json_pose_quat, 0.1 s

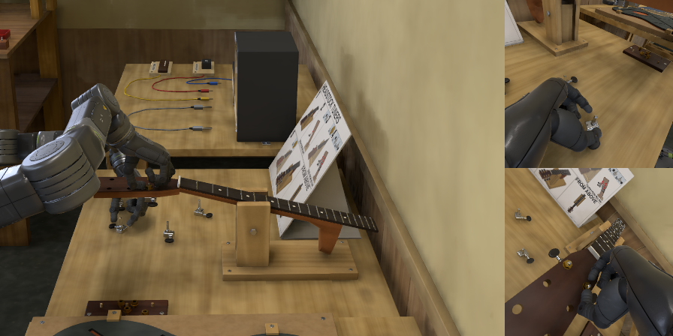R 536 -11 193, -1 -1 -100, 100 6 -1, 7, tips 18 31 107, 18 63 108, 6 43 74, -10 40 66, -21 39 60. L 502 192 32, -47 -51 -72, -74 68 0, 16, tips 15 -25 124, 15 -69 125, 7 -44 74, -10 -40 66, -21 -39 60. Base. Camera 295 -1468 865, 28 88 -39, 96 -30 2
{"right": {"position": [0.536, -0.011, 0.193], "rotation": [0.000, -0.687, -0.727, 0.005], "gripper": 0.007, "thumb": [0.018, 0.031, 0.107], "index": [0.018, 0.063, 0.108], "middle": [0.006, 0.043, 0.074], "ring": [-0.010, 0.040, 0.066], "little": [-0.021, 0.039, 0.060]}, "left": {"position": [0.502, 0.192, 0.032], "rotation": [0.342, 0.372, -0.849, 0.153], "gripper": 0.016, "thumb": [0.015, -0.025, 0.124], "index": [0.015, -0.069, 0.125], "middle": [0.007, -0.044, 0.074], "ring": [-0.010, -0.040, 0.066], "little": [-0.021, -0.039, 0.060]}, "base": [0.000, 0.000, 0.000]}

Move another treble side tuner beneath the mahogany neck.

{"right": {"position": [0.537, -0.010, 0.193], "rotation": [0.002, -0.478, -0.878, 0.001], "middle": [0.006, 0.044, 0.074]}, "left": {"position": [0.497, 0.187, 0.021], "rotation": [0.343, 0.374, -0.848, 0.153], "index": [0.014, -0.069, 0.125], "little": [-0.021, -0.039, 0.059]}}
